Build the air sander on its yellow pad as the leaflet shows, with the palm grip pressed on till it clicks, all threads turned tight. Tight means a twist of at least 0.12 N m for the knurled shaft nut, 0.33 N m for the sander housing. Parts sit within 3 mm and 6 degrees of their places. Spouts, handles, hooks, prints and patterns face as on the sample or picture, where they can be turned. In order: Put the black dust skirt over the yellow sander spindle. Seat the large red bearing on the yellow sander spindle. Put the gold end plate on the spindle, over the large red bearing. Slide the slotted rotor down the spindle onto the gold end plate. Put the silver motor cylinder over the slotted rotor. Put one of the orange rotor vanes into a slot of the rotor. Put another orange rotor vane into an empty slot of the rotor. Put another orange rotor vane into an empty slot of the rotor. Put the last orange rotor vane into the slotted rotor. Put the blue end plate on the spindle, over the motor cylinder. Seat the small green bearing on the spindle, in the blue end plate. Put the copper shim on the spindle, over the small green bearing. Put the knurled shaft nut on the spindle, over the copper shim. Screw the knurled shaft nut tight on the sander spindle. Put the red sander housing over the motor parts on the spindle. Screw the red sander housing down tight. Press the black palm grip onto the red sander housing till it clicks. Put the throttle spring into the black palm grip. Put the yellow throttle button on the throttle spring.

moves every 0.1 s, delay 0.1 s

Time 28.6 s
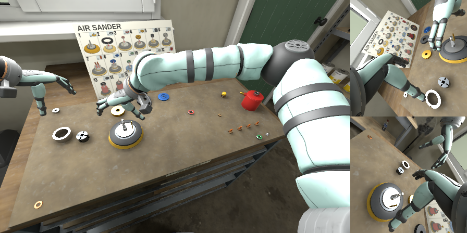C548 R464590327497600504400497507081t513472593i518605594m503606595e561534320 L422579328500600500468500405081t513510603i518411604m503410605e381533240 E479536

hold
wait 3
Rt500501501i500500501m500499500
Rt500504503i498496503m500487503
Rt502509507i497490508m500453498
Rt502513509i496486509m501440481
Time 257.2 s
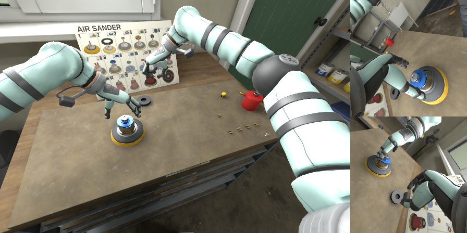C548 R487579366499600500402499481005t514527590i515551592m505536562e560542321 L465591330500600500402500481081t513509604i518412605m505414606e404558266 E479536

Lm500499500
hold
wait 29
L500500499t500492501i500503501m500504500
L500501499t500486501i500509501m500510500
L500502499t500484501i500512501m500513500
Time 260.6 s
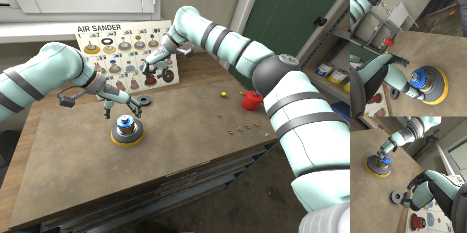C548 R487579366499600500402499481005t514527590i515551592m505536562e560542321 L465592330500600500402500481080t513506604i520413605m505413605e404558267 E479536

L500502499t500486500i500511500m500512500
L500502499t500487500i500510499m500512500
L500502499t500487500i500511500m500512500
L499501498t500487500i500512500m500512500e500499501
L499501498t500489500i500512500m500512500
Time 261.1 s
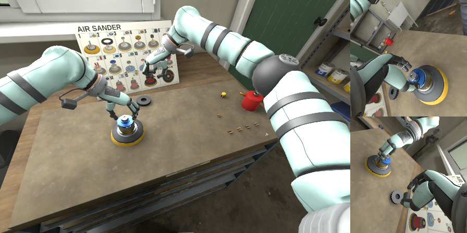C548 R487579366499600500402499481005t514527590i515551592m505536562e560542321 L465594330500600500402500481039t513484604i520432605m505433605e404559266 E479536

R500498498 Lt500490500i500512500m500512500
Lt500491500i500512500m500512500
Lt500498499i500502499m500502499
Lt502484494i499506497m500507496
L500499499500501500500t504469484i498512494m499514492
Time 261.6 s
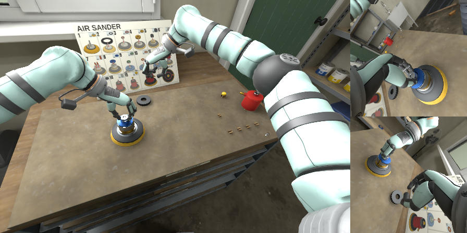C548 R487579366499600500402499481005t514527590i515551592m505536562e560542321 L465594330500600500402500481018t513475605i520445605m505444606e404558266 E479536

L500499499500510500500t504466482i498515495m499517492
L500499499500519500500t503474488i498511497m499513494
L501499499500522500500t503472486i498513496m499515493
L501500499500521500500t502469483i497515494m499517492
L501499499501513500500t501468481i497517493m500517492
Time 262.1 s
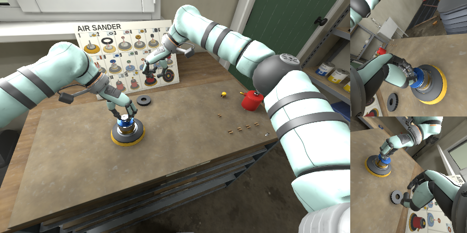C548 R487579366500600500402499481005t514527590i515551592m505536562e561542321 L465594330500600500400500508013t517472603i520446605m504446604e409559269 E479536

hold
L500499498500501500500
Lt497472485i498515494m502514493
Lt498469482i498517493m501516492
Lt497470483m501515493
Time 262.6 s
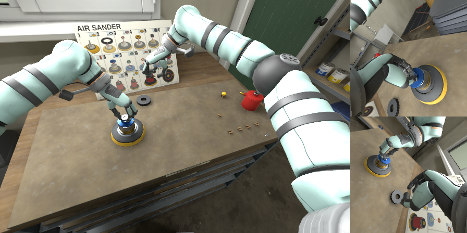C548 R487579366499600500402499481005t514527590i515551592m505536562e561542321 L465594330500600500401500516013t517471603i519445605m504446604e412559271 E479536

L500500499500502500500t496471484i498515494m501514493
L500501499500505500500t496473486i499514495m502514494
L500501499500511501500t496474487m501513494
L500502499500515501500t495474487i498513495
L499502499500517500500t494475488i498513496m500513495
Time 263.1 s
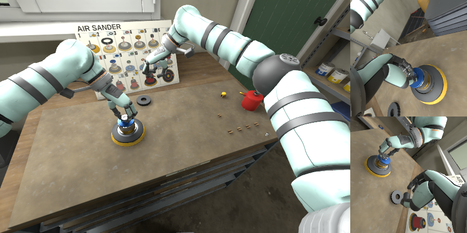C548 R487579366499600500402499481005t514527590i515551592m505536562e560542321 L465595330500600500404500527013t517471603i520445604m505446604e414558272 E479536

L499501499500517500500m500512495
L500501499500511501500
L500501499t492477489i498511496m500514494
hold
hold
L500501499501504500500t494471484i497513495m499518491
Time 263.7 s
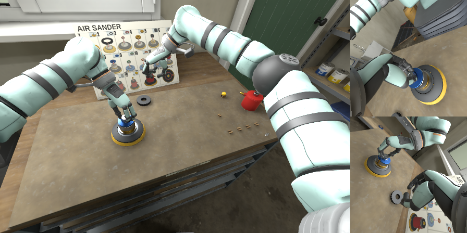C548 R487579366500600500402499481005t514527590i515551592m505536562e560542321 L465595330500600500410500544012t517471603i521447604m505444605e421557275 E479536

L500501499501508500500t494469482i497514494
L500501499500511500500m500519490
L501501500500512500500t493470483
L501501500500509501500
Lt493470482i498514495m499522489
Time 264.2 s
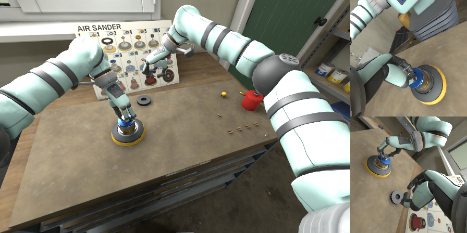C548 R487579366500600500402499481005t514527590i515551592m505536562e560542321 L465595330501600500417500556009t517468602i519449603m506444604e426556277 E479536

Lt506482490i499510497m498512496
Lt507482489m499513495
Lt503514507i502492505m501493504
L500497498t502511505i501490504m500495502
L500492498t501513505i501490503m500494502
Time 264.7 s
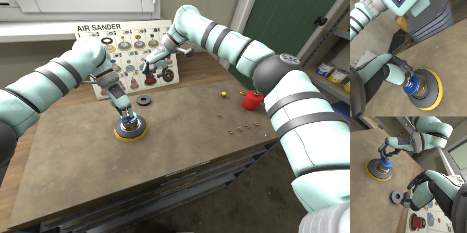C548 R487579366499600500402499481005t514527590i515551592m505536562e560542321 L465595330500600500419500559000t512457599i519457602m506452603e427555277 E479536

R499499497 L498486497500499500500t501513503i500492501m500495502
R497499493500501499500 L491482494500495500500t500512501i500493500m500495501
R493499487500504499500 L483483491500490500500t500509501i500495500e475502492
R485501477500508500500 L475488489500485499500e466507487
R480503469499512500500 L470493488500482499500m500499500
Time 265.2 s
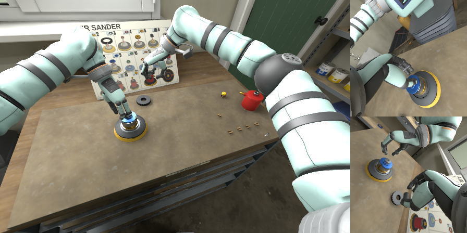C548 R486579364500600500401500484005t514527590i515551592m505536562e562541321 L461589329499600500415499553020t513476604i520444605m506444605e420554275 E479536

R479505465498515500500 L470496487500481500500i500499500
R479506465498516501500 L472498488500481500500
R479508466498517501500 L474499489500481499500
R479511467497517501500 L475499490499482499500
R480516469497515501500 L475499490499482500500
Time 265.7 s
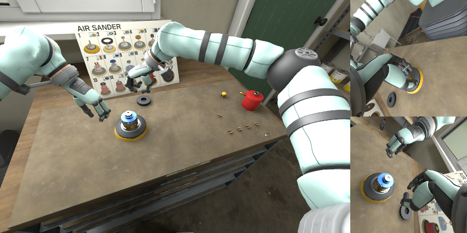C548 R475583346500600497401500513005t514527590i515551592m505536562e567537320 L446587323500600501402500519024t513479605i520442605m506443605e399558263 E479536

R484519473498513500500 L476500490500481500500
R490517482499509500500 L476501490500481500500
R496512492e493501501 L475501490500481500500
R500506498500502500500e496503501 L475501490500481500500
R501501499500501500500e497504501 L474501489500482500500
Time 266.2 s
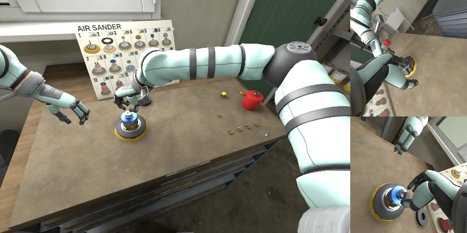C548 R468592335498600495405500532005t514527590i515551592m505536562e563535320 L432588318500600500402500483024t513479605i520442605m506443605e386559249 E479536

Re499501500 L471501488500482500500
L470502488500482500500
L476502490500487500500
R501499499 L483501493500492500500
L492500497499496500500
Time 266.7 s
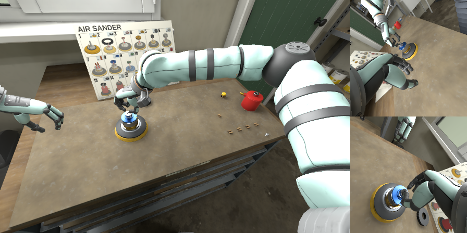C548 R467593335498600495406500533005t514527590i515551592m505536562e562535320 L417590313500600501412500452024t513479605i520442605m506443605e377559234 E479536

L499499499
L501498499
hold
hold
hold
L502498500
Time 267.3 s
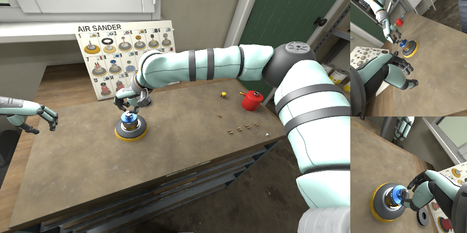C548 R467593335498600495406500533005t514527590i515551592m505536562e562535320 L414590312500600500414500449024t513479605i520442605m506443605e377559232 E479536

hold
hold
hold
L501499499
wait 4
R501502499
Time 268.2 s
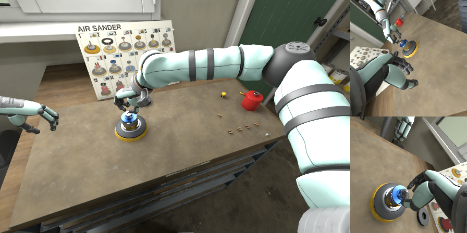C548 R467593335498600495406500533005t514527590i515551592m505536562e562535320 L415590312500600500414500449024t513479605i520442605m506443605e377559233 E479536

R501505499
R501505499
R501505499
R501506499500501500500
R502508499500502500500i500501501
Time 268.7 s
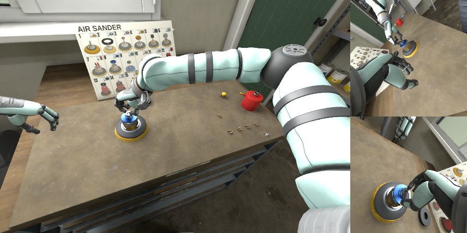C548 R467596335498600495406500533004t514527590i515551591m505536562e562537321 L414590312500600500414500449024t513479605i520442605m506443605e377559233 E479536

R502509499500504500500
R501511500499507500500t501503500i500498500m500500499
R501511500499512499500t502508498i501492498m500500498
R502511500500515499500t503515494i503486494m500500497
R502510500500517499500t503518492i503484492m500500497
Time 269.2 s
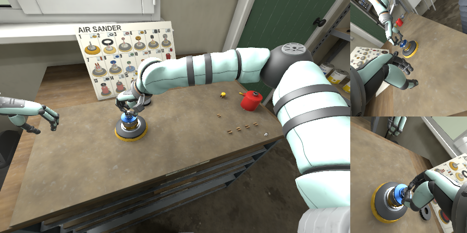C548 R467596336496600495412499547000t514530587i516548588m505536561e561536321 L414590313500600500414500449024t513479605i520442605m506443605e376559234 E479536

R502509499499518499500t502512496i502490497m500500497
R502508499500519499500t502507499i501495500m500500497
R502508499500517499500t501503501i500498502
R502508500500510500500t501500502i499501503m500500497
R501508499500504500500t500498503i498502503
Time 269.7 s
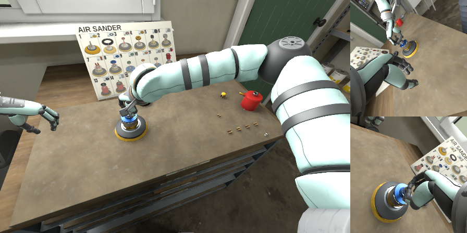C548 R467597336495600496430499571000t515535586i517544586m506536557e558533321 L414590313500600500414500449024t513479605i520442605m506443605e377559234 E479536

Rt501497503i499504504m500500498
Rt501496504m500501498
R502507500499500499500t501495504i499505504m500501500
R502500499t500494504m500500502
R502491499i498506504m500500503
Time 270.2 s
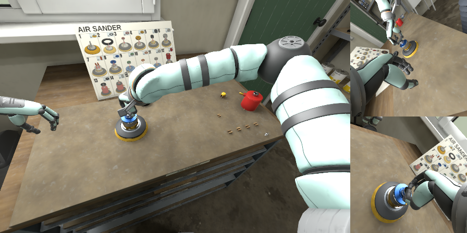C548 R467597336495600496431499572000t514535586i517545587m506537554e558533321 L414590313500600500414500449024t513479605i520442605m506443605e377559234 E479536

R501482500m500500503
R501478499t500496502i499503502m500499506
R502485498m500499504
R501494498i500501501m500499503
Rm500500502
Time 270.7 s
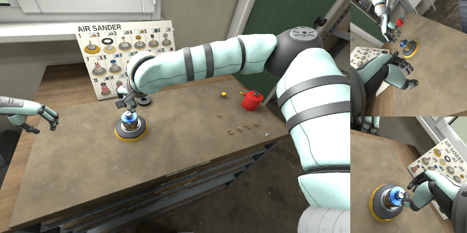C548 R468589335496600496431500573004t514527590i515551592m506536560e559528319 L415590312500600500414500449024t513479605i520442605m506443605e377559233 E479536

hold
hold
hold
R502499499
hold
hold
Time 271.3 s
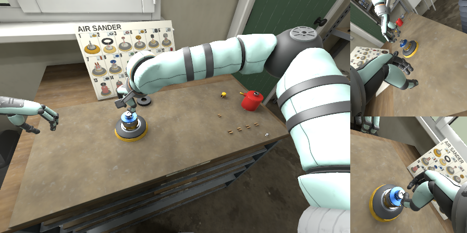C548 R468590335496600496431500573005t514527591i515552592m506536562e559528319 L415590312500600500414500449024t513479605i520442605m506443605e377559233 E479536

hold
Rt500500501i499502502m500501501
Rt501494507i499509509m499501510
R501499499t500480513i499522513m498511528
Rt499470512i502530510m498532539
Rt499471506i506526503m499549531
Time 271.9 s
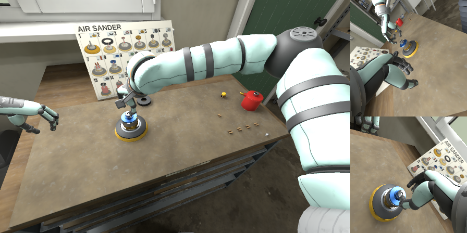C548 R468590335496600496431500573028t515514601i514568604m504541583e559528319 L415590312500600500414500449024t513479605i520442605m506443605e377559233 E479536

Rt498482500m502539513
Rt499491498m502525501
hold
Ri501501500
hold
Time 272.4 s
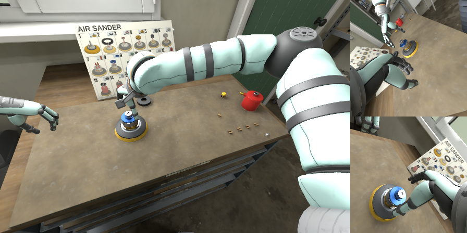C548 R468590335496600496431500573081t513490603i520589605m505590605e559529319 L415590312500600500414500449024t513479605i520442605m506443605e377559233 E479536

hold
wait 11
R507498501m500499501e503497499
R515497504500501500500
R527495508
R538494511500502500500
